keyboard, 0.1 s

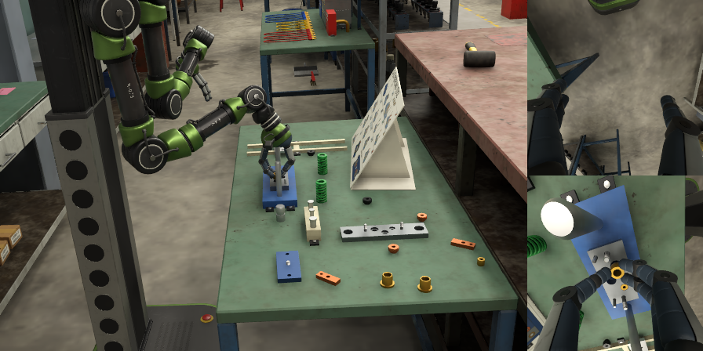R -8 752 1671, -4 100 0, -97 -4 22, 11, tips 0 -14 145, 12 14 146, -12 15 146. L -325 675 2263, -1 100 5, -94 -2 33, 126, tips 0 75 145, 12 -74 147, -12 -74 147. Base. Camera 822, -3 41 91, 100 6 0

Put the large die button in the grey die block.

R> f2 x11
